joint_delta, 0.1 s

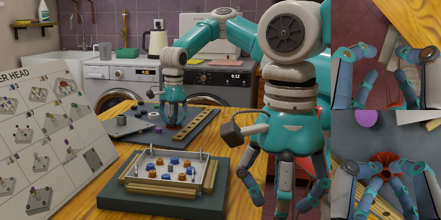R joints 103 101 -109 127 -83 69 -23, 351 -413 28, 1 0 -100, -43 -90 0, 16, tips 0 -15 121, 15 0 122, 0 15 121, -15 0 122. L joints 137 82 -123 122 -62 73 23, 379 301 146, 1 0 -100, 88 -47 1, 38, tips 0 25 123, 25 0 123, 0 -26 123, -25 0 123. Torso joints 332. Base. Camera 606 666 383, -20 -94 -27, -98 21 -1

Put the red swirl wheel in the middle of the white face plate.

R501500502498502502498484t500518490i472500481m500474483r528500481 L500500500500500500500501t500500500i501500500m500500500r499500500 B500500500
